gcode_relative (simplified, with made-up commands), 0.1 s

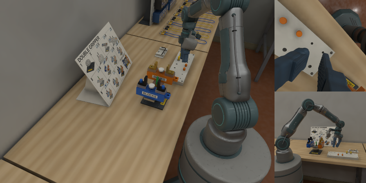R 397 -366 989, -16 19 -97, -62 75 25, 21. Base. Camera 10 661 1695, 42 -61 -67, -81 -59 3

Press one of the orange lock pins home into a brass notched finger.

G91 G1 X1.9 Y-10.4 Z-17.3 A0.6 B0.1 C0.9 S21.2
